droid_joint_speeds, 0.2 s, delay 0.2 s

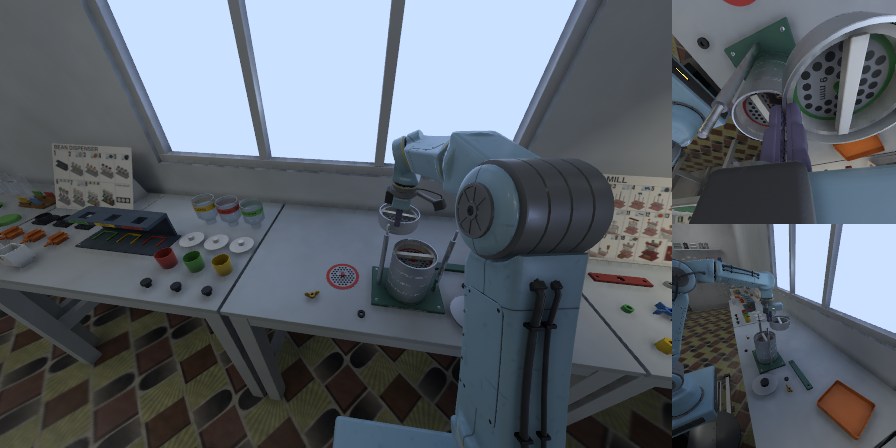R joints -10 22 -1 85 -25 88 -95, 559 87 225, -1 1 -100, 98 -21 -1, 3. Torso joints 379. Camera 27 195 601, 79 10 -60, 12 -99 0

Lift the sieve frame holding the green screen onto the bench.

[-0.33, 0.39, -0.07, -0.36, 0.07, -0.06, 0.54, 1.00, 0.000]
